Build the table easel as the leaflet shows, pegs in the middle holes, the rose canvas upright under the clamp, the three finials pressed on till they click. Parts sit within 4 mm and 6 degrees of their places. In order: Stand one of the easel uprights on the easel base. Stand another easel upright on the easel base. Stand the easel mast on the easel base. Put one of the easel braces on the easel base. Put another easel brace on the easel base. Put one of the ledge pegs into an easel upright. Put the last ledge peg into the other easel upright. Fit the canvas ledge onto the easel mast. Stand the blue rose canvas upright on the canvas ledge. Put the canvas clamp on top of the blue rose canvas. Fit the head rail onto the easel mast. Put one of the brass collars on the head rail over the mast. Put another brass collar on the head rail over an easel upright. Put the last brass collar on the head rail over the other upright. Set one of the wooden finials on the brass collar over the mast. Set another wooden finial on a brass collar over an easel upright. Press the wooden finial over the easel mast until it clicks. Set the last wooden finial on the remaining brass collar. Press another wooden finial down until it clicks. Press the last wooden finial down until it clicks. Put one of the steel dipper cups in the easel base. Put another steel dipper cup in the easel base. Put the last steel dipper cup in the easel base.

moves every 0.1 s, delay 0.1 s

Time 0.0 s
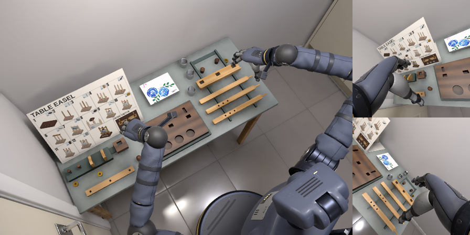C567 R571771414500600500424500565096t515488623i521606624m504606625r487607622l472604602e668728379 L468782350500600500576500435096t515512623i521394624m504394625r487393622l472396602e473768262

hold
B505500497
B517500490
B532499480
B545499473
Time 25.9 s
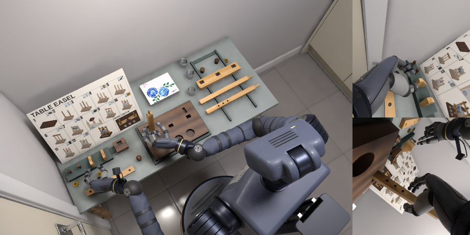C567 R476812369451502587413504450038t515520624i524573625m506573625r490540565l478540558e593815372 L415829327458553574587500550026t515473624i524433625m506433625r490460566l479461560e496815235

R508500487
R512500482t500503500m500498500l500499500
R513499480499501500500t501508499i500497500m500496499r500500498l500500499
R516501487497503501500t500503500i500499500m500499500r500499500l500499500
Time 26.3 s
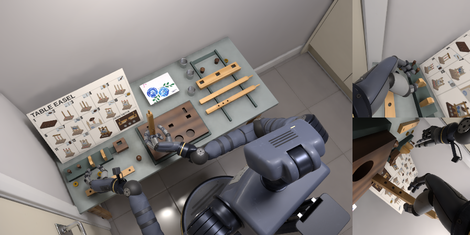C567 R479812364450502587413504450038t515520624i524573625m506573625r490540566l479539559e595817369 L415829327458553574587500550026t515473624i524433625m506433625r490460566l479461560e496815235

R521505502493506503500t500499500r500500501l500500501e515505494
R524507514489509504500r500500501
R526508519487510505500
R527508520487511505500
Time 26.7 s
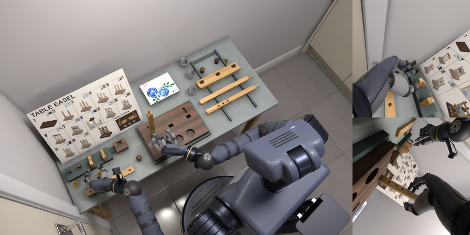C567 R488814364458510590409496458034t515523624i524572625m506572625r490540566l478539560e601819366 L415830327458553574587500550026t515473624i524433625m506433625r490460566l479461560e496815235

R526508521487511504500t500499500
R525508522486511504500
R525508522486511504500e519500497
R525507521486511504500e517499498
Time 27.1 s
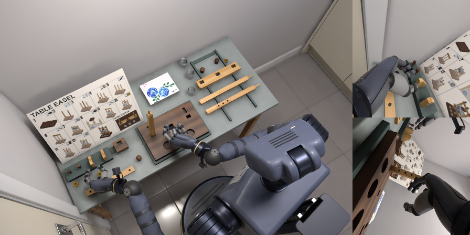C567 R500818373471526592405482475035t515521624i524572625m506572625r490540566l478539560e611820363 L415829327458553574587500550026t515473624i524433625m506433625r490460566l479461560e496815235

R524507521487511504500e517499497
R524507520487511504500e516499497
R524507520486511504500
R524507521486511504500
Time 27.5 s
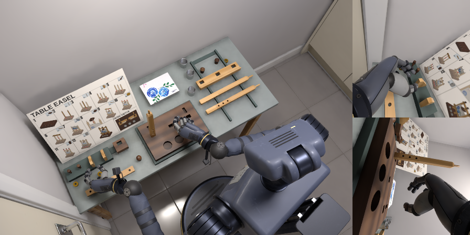C567 R512822383484544588404473496036t515521624i524572625m506572625r490540566l478539560e619820362 L415829327458553574587500550026t515473624i524433625m506433625r490460566l479461560e496815235

R524506521486511504500
R524505520486511504500
R524505520486511504500
R524505520486510504500
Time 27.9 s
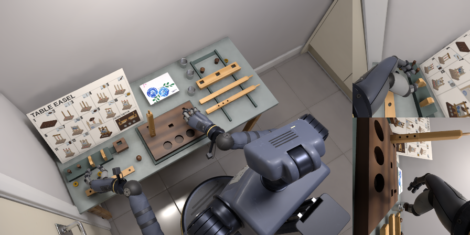C567 R521825390493560580406469516036t515521624i524572625m506572625r490540566l478539560e626819361 L415829327458553574587500550026t515473624i524433625m506433625r490460566l479461560e496815235

R524505519486510503500e514495504
R524505519486511503500e513495505
R525504519486511504500
R525504519486511504500
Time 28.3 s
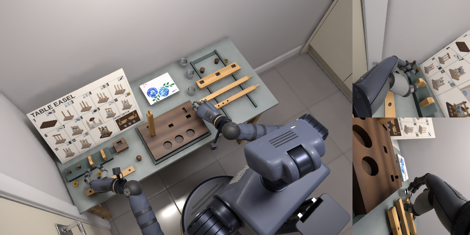C567 R532828398501576565412469537036t515521624i524572625m506572625r490540566l478539560e633817362 L415829327458553574587500550026t515473624i524433625m506433625r490460566l479461560e496815235

R525504518486510504500
R526503518487510504500
R526502518486511503500
R526502517486511504500
